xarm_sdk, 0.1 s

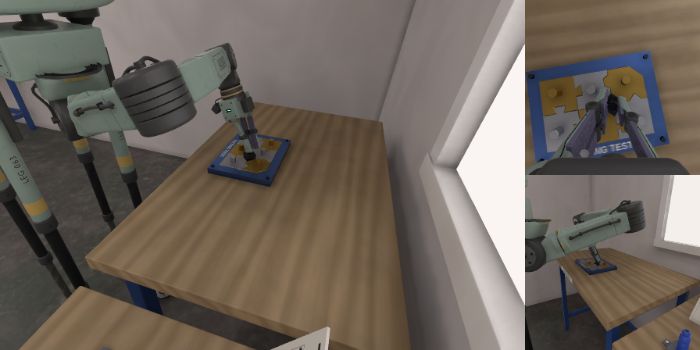R 523 281 64, 38 1 -92, 3 -100 0, 15. Base. Camera 892 -337 461, -38 73 -57, 87 49 5
arm.set_servo_cartesian([522.6, 281.1, 63.7, -179.9, -22.3, 1.7])
arm.set_gripper_position(106)
base.move(0.0, 0.0, 0.0)

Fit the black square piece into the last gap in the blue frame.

arm.set_servo_cartesian([523.0, 280.8, 62.2, -179.9, -22.4, 1.7])
arm.set_gripper_position(0)
base.move(-0.2, 0.1, 0.0)
